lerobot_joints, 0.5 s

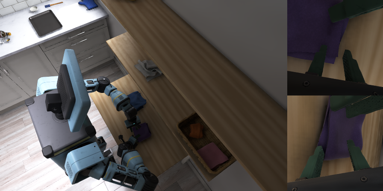R joints 70 48 -124 128 -16 -64 12, 331 -157 840, 69 28 -67, 63 24 74, 45. L joints 67 7 -89 88 66 -74 -17, 344 -84 850, -8 -23 -97, -99 13 5, 32. Torso joints 517. Base. Camera 158 -553 2236, 26 43 -87, 85 -53 -1
{"right_j1.pos": 70.1, "right_j2.pos": 48.1, "right_j3.pos": -123.9, "right_j4.pos": 128.1, "right_j5.pos": -16.3, "right_j6.pos": -64.1, "right_j7.pos": 11.6, "right_grip.pos": 41, "left_j1.pos": 66.5, "left_j2.pos": 6.8, "left_j3.pos": -88.9, "left_j4.pos": 88.0, "left_j5.pos": 65.7, "left_j6.pos": -74.1, "left_j7.pos": -16.6, "left_grip.pos": 29, "t1.pos": 516.6, "forward.pos": 0.0, "left.pos": 0.0, "turn_left.pos": 0.0}

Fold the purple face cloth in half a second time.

{"right_j1.pos": 70.0, "right_j2.pos": 48.0, "right_j3.pos": -123.9, "right_j4.pos": 127.8, "right_j5.pos": -16.3, "right_j6.pos": -63.8, "right_j7.pos": 11.8, "right_grip.pos": 41, "left_j1.pos": 66.0, "left_j2.pos": 6.6, "left_j3.pos": -89.2, "left_j4.pos": 87.1, "left_j5.pos": 65.2, "left_j6.pos": -73.5, "left_j7.pos": -17.1, "left_grip.pos": 29, "t1.pos": 516.7, "forward.pos": -0.1, "left.pos": -0.1, "turn_left.pos": 0.0}
